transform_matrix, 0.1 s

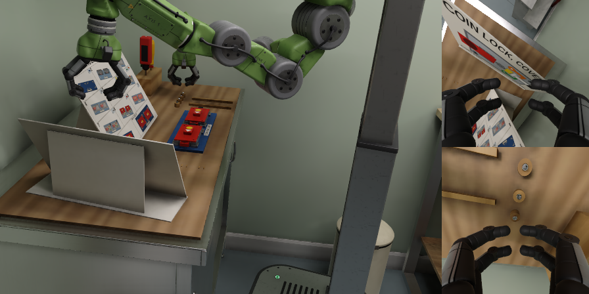R 646 -274 57, 8 -19 -98, 92 40 0, 13, tips 18 -15 131, 18 15 131, -18 14 131, -18 -14 131. L 522 559 265, 11 9 -99, 75 65 14, 45, tips 18 31 131, 18 -30 131, -18 -30 131, -18 29 130. Base. Camera -54 1448 621, 26 -87 -41, -95 -32 6
right matrix: -0.389 0.918 0.080 0.646 0.897 0.397 -0.191 -0.274 -0.207 -0.002 -0.978 0.057; gripper: 0.013; thumb: 0.018 -0.015 0.131; index: 0.018 0.015 0.131; middle: -0.018 0.014 0.131; ring: -0.018 -0.014 0.131
left matrix: -0.656 0.747 0.108 0.522 0.755 0.650 0.088 0.559 -0.004 0.139 -0.990 0.265; gripper: 0.045; thumb: 0.018 0.031 0.131; index: 0.018 -0.030 0.131; middle: -0.018 -0.030 0.131; ring: -0.018 0.029 0.130
base: 0.000 0.000 0.000

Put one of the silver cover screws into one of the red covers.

right matrix: -0.389 0.918 0.080 0.645 0.898 0.397 -0.191 -0.275 -0.207 -0.002 -0.978 0.051; gripper: 0.014; middle: -0.018 0.015 0.131
left matrix: -0.656 0.747 0.107 0.522 0.755 0.650 0.088 0.559 -0.004 0.138 -0.990 0.265; thumb: 0.018 0.030 0.131; middle: -0.018 -0.029 0.130
